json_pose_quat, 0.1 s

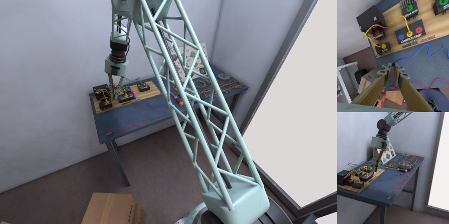R 926 131 157, 3 30 -95, -43 -85 -29, 10. Base. Camera 54 172 744, 65 -33 -68, -45 -89 0
{"arm": {"position": [0.926, 0.131, 0.157], "rotation": [0.152, -0.963, 0.222, 0.018], "gripper": 0.010}, "base": [0.000, 0.000, 0.000]}

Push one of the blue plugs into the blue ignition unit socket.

{"arm": {"position": [0.949, 0.119, 0.159], "rotation": [0.111, -0.978, 0.170, -0.046], "gripper": 0.000}}
